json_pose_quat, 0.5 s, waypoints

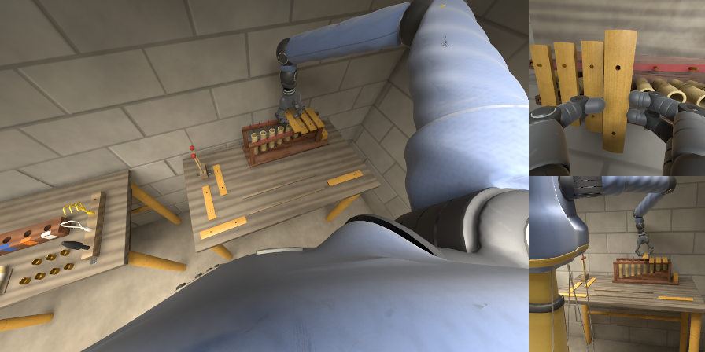R 855 -389 233, 1 -17 -99, -7 98 -17, 32, tips 0 -29 159, 15 26 159, -15 26 159. Base. Head -16 58. Camera 126 -25 927, 50 -14 -85, -28 -96 0
{"arm": {"position": [0.855, -0.389, 0.233], "rotation": [0.001, -0.035, 0.996, -0.085], "gripper": 0.032, "thumb": [0.000, -0.029, 0.159], "index": [0.015, 0.026, 0.159], "middle": [-0.015, 0.026, 0.159]}, "base": [0.000, 0.000, 0.000], "head": [-0.279, 1.018]}

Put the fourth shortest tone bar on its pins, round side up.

{"arm": {"position": [0.855, -0.389, 0.225], "rotation": [0.004, -0.034, 0.996, -0.084], "gripper": 0.018, "thumb": [0.000, -0.017, 0.152], "index": [0.015, 0.019, 0.156], "middle": [-0.015, 0.019, 0.156]}}
